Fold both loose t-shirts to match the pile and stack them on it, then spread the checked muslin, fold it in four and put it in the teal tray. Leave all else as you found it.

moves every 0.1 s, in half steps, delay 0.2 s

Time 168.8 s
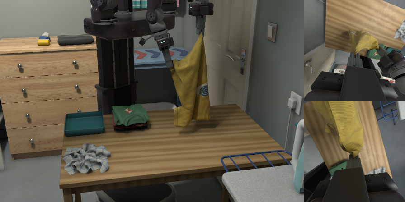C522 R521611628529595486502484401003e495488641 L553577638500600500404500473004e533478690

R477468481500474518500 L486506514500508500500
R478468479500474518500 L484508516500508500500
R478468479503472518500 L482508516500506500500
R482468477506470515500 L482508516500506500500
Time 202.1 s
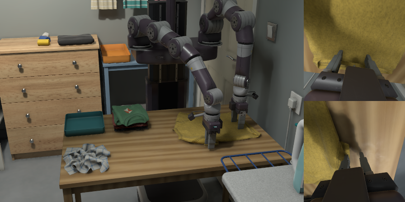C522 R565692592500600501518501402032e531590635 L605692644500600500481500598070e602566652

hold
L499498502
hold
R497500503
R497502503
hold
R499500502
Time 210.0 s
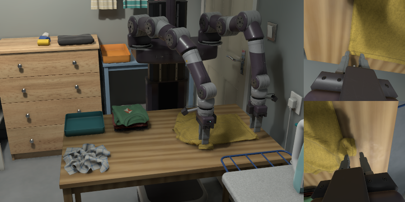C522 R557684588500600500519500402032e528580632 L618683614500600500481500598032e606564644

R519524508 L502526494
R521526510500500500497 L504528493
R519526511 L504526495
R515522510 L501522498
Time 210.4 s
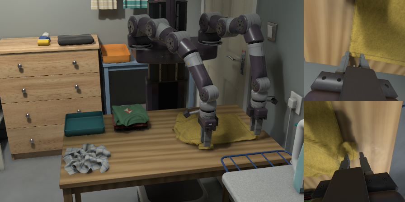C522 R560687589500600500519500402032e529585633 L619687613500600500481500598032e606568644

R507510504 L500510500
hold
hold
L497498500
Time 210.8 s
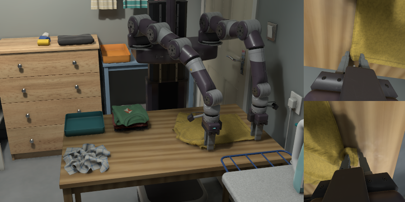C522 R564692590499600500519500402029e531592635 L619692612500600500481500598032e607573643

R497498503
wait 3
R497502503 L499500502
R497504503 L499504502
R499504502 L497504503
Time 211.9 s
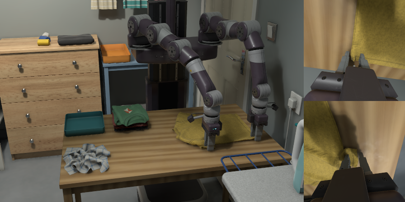C522 R564693591499600500519500402030e530594635 L619693612500600500481500598032e607575643

hold
hold
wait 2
R496504505498502499496 L496504505500500500495
R495504509 L497504510
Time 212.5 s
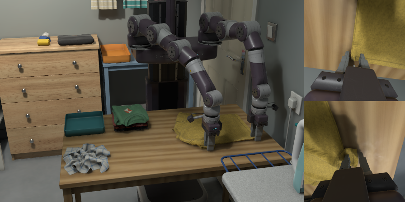C522 R564693591499600500519500402029e530594635 L619693612500600500481500598032e607575643

R495504512500500500493 L497502513500500500490
R497504510 L497502510
R496504507500500500494 L496504507498500499494
R496504507 L496504507
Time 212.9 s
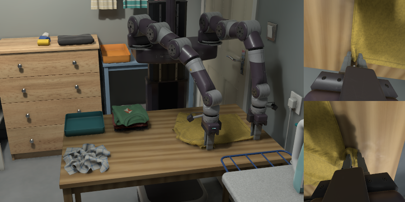C522 R563693592500600500519500402021e531592635 L619693613500600500481500598022e607574643

R498504506500500497497 L496502507500500500495
R496504507 L496502507
R496506507500500500494 L498504506500500500495
R496504507500500500494 L498504506500500500495
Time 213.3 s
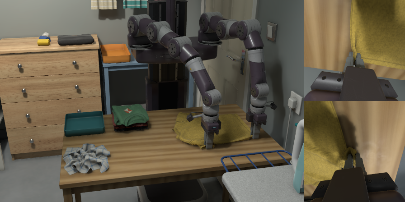C522 R563693593500600500519500402012e531591635 L619693615500600500481500598011e607574643

hold
L497502503
hold
L499504504
hold
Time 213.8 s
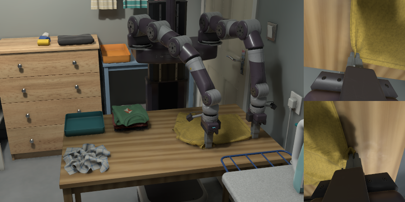C522 R563693593500600500519500402004e531590635 L619693615500600500481500598005e607573643

hold
hold
L497502503
hold
L497504503
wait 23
L497502503
hold
L497504503
hold
hold
hold
hold
hold
hold
hold
hold
hold
hold
hold
hold
hold
hold
R499496504 L497500503
R500486506 L498496506
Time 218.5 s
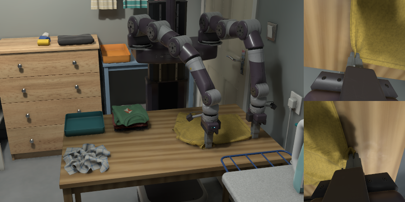C522 R563693593500600500519500402004e531590635 L619693615500600500481500598005e607573643

R501474508 L498490506
R501464511 L498482506500502500500
R501460517 L496480507
R500460518 L495482509
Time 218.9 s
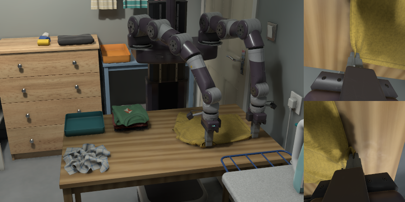C522 R563690594500600500519500402004e532585635 L619693615500600500481500598004e607572643

R499462520502500501500 L497482510
R499466523 L497484510
R497468529 L495486512
R496470533 L496486515
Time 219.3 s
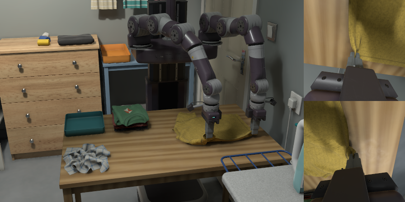C522 R564682597500600500518500402004e533575636 L618689617500600500482500598004e607568644

R496474536 L496486517
R493478536 L496488517
R494482529 L496492515
R496488520 L495494509
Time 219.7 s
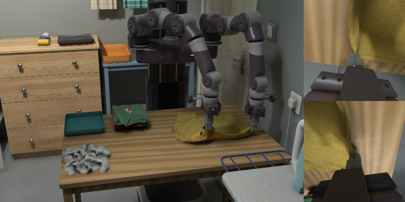C522 R564676604500600500518500402004e534565639 L618686620500600500482500598004e607564645

R498494512 L496496505
hold
hold
hold
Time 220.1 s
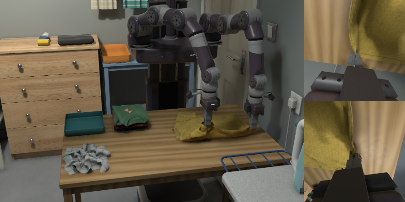C522 R563673609500600500518500402004e535560641 L617685622500600500482500598004e607562645

hold
R495498509498498499500 L499498504497500500500
R494498516 L498498506496500499500
R492498525497500497500 L497498510493500496500
R490500531495500493500 L496498515490500497500
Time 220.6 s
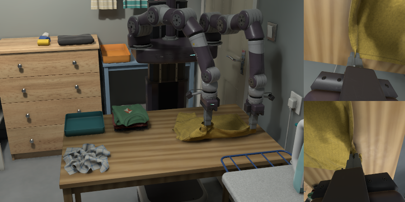C522 R563673609500600500519500402004e535560641 L618685622500600499482501598004e608562645

R487502534495500493500 L497498516488498495500
R489504535494500495500 L496498515487500494500
R489506535494500495500 L493500515485500496500
R489506535494500495500 L494500513483500496500
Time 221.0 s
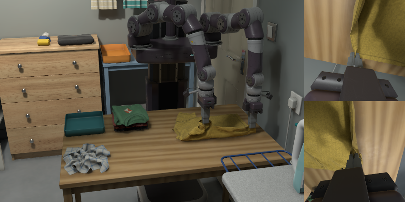C522 R561674615503600497519496402004e535556643 L617685624503600492481508598004e608560645

R490508534492500494500 L495500512484500494500
R490510531492500494500 L495500512487500494500
R488514527492500494500 L497502510487500494500
R491520524494500492500 L497506510485500493500
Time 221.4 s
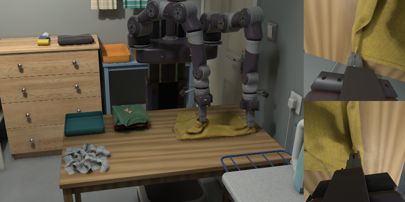C522 R560675623508599491519490402004e536554647 L617686627507598481482520596004e609560646

R492526525492500494500 L497510510485500493500
R492528525492500494500 L497510510485500496500
R487530525492500494500 L497510510485500496500
R488530521494500495500 L496510507488500495500
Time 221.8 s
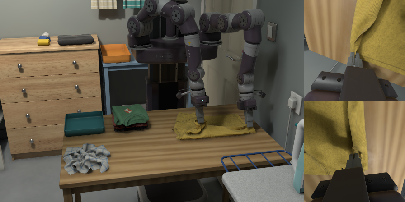C522 R558680627513598486518484403004e532558653 L616687629511595470483531593004e610563645

R490524515497500497500 L496508505491500495500
R494518510497500497500 L497504503
R495508506 L499500502496500499500
hold
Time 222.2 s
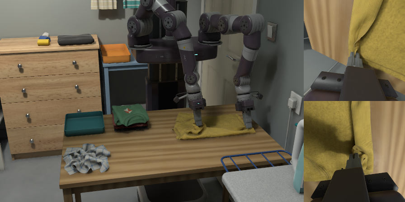C522 R557686631517597481517479404004e525567661 L616690630514591462484540590004e611568645

hold
R497500503
L499498502501500498496
L497498500501500498497
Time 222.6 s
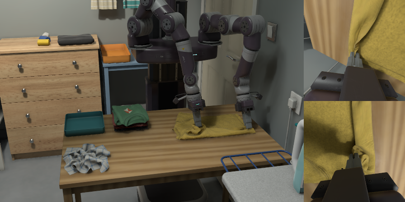C522 R557687632517597480517478404004e524569663 L616690630514590460485542589004e611569645

R496498502500500500508 L498496499500500500507
R497496503 L500494497
R499494502500500500517 L500492497500500500511
R497496503 L498492499
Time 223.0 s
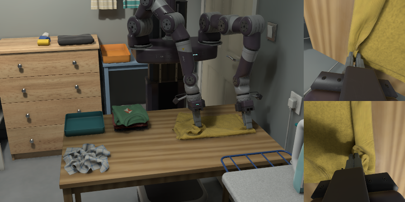C522 R556687632517597481517478404012e524569663 L616690630515591461485541590011e611569645

R497496503500500500504 L498492499500500500505
R496496507 L496494505
R493496515 L495494512
R489496525 L494496523
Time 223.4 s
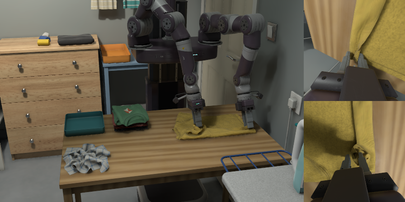C522 R556686633517597481517478404027e524568663 L616688630515591461485541590027e611568645

R483496533500500500503 L492496535500500500503
R481496531 L491496539
R482496527e496490507 L492496538502500501500e506504502
R483496520506500505500 L490494536512500505500
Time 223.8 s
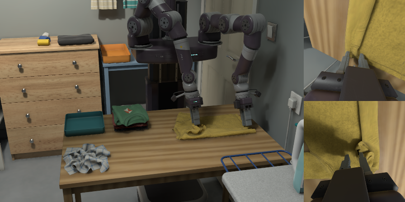C522 R554686638517597481517478404030e521568668 L615688635514591461484541590030e612568646

R483492514512500510500 L490490536522500508500
R479488509514500512500 L490484534526500509500
R479482509512500510500 L490478534528498510500
R479478509512500510500 L489474535528498510500
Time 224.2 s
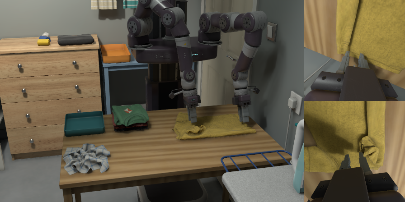C522 R550685642512598486518484403030e524563665 L613687643511595471483530594030e614565647

R478476508511500512500 L489470532526500509500
R481478505509500511500 L491470526522500508500
R483480504509500508503 L492472522519500508500
R486484504508500506500 L494478516513500506500
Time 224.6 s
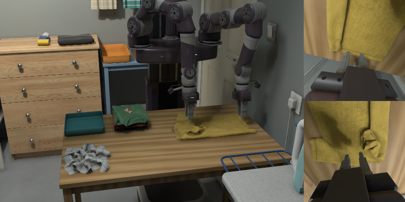C522 R546680643504600495519494402030e532555656 L611681650504599490481510598030e613556649

R490488502505500504500 L495484512510500503500
R494492500
R497496500500500500500
hold
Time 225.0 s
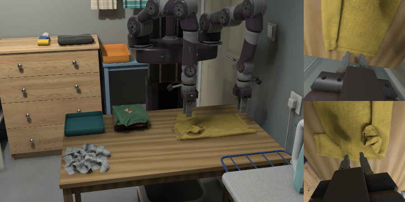C522 R544677643500600500519500402033e537551650 L611677653500600500481500598030e612550650

hold
hold
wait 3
R500500500
hold
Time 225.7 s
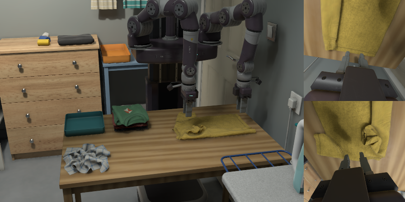C522 R544677643500600500519500402033e537551649 L611677653500600500481500598030e612550650

hold
R496498502
R498498496
R502498488
R505498481
